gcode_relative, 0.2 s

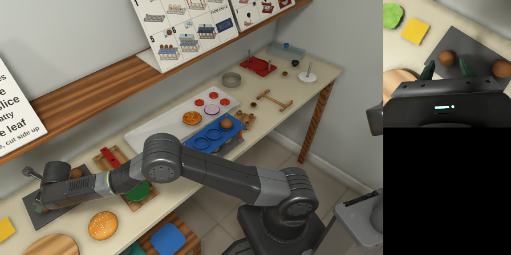R 383 788 70, 29 50 -82, 86 -50 0, 62. Base. Camera -302 415 935, 69 -19 -70, -32 -95 -5

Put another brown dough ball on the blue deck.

G91 G1 X2.0 Y5.6 Z-9.8 A-0.2 B-0.5 C0.5 S61.9
